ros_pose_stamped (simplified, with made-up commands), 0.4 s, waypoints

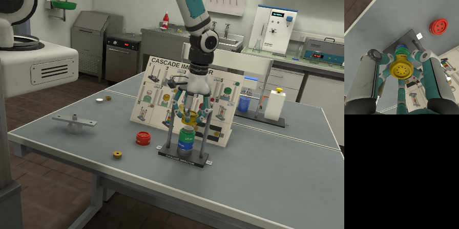R 479 -303 160, 0 0 -100, 99 13 0, 48, tips 0 -32 145, 31 -10 145, 18 26 145, -19 25 145, -30 -10 145. Base. Camera -356 -601 522, 85 37 -38, 45 -88 14
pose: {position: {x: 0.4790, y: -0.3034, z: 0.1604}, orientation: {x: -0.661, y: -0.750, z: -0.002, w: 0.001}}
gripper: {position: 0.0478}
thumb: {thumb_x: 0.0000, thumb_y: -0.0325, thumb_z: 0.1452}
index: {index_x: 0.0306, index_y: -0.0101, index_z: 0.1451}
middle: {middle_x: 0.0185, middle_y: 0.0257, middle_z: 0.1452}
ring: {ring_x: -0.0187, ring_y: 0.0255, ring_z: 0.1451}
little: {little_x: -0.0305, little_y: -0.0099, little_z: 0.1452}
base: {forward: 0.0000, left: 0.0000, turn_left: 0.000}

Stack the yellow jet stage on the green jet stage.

pose: {position: {x: 0.4817, y: -0.3043, z: 0.1464}, orientation: {x: -0.661, y: -0.750, z: 0.000, w: 0.002}}
gripper: {position: 0.0327}
thumb: {thumb_x: 0.0000, thumb_y: -0.0142, thumb_z: 0.1363}
index: {index_x: 0.0066, index_y: -0.0021, index_z: 0.1341}
middle: {middle_x: 0.0005, middle_y: 0.0027, middle_z: 0.1292}
ring: {ring_x: -0.0016, ring_y: 0.0016, ring_z: 0.1301}
little: {little_x: -0.0064, little_y: -0.0019, little_z: 0.1332}
base: {forward: -0.0001, left: -0.0009, turn_left: 0.000}
